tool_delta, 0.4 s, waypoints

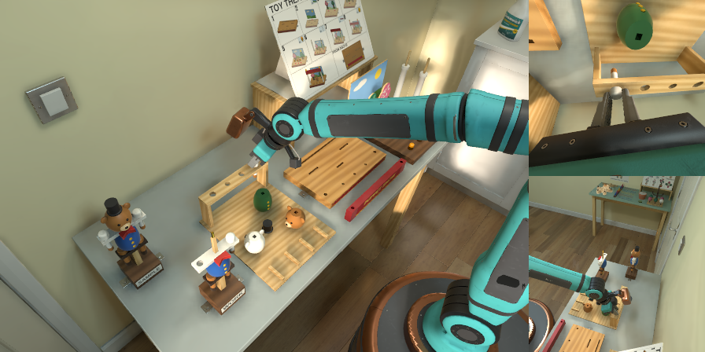R -28 754 775, -44 86 25, -50 0 -86, 19. Camera 875, 0 73 69, 100 0 0

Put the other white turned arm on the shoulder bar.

R485500474500500500481
